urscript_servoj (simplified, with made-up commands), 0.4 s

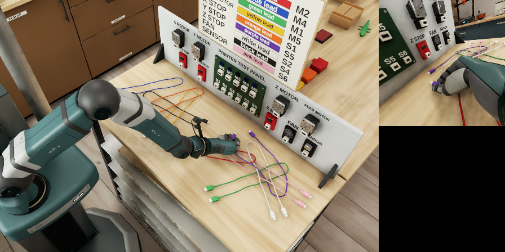R joints -64 49 103 -36 69, 324 638 10, -24 80 -55, 96 28 0, 2, tips 18 32 125, 17 55 125, 7 44 68. Torso joints 610. Base. Camera 731 15 1009, -44 43 -78, 71 71 -1
servoj([-1.1253, 0.8568, 1.7991, -0.6316, 1.1994])
rq_move(249)
set_thumb([0.018, 0.032, 0.125])
set_index([0.017, 0.055, 0.125])
set_middle([0.007, 0.044, 0.068])
set_torso([0.610])
set_base([0.000, 0.000, 0.0000])

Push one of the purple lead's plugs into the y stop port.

servoj([-1.1131, 0.9443, 1.7873, -0.8310, 1.3209])
rq_move(255)
set_thumb([0.015, 0.040, 0.124])
set_index([0.016, 0.053, 0.125])
set_middle([0.007, 0.044, 0.067])
set_base([0.000, 0.000, -0.0006])
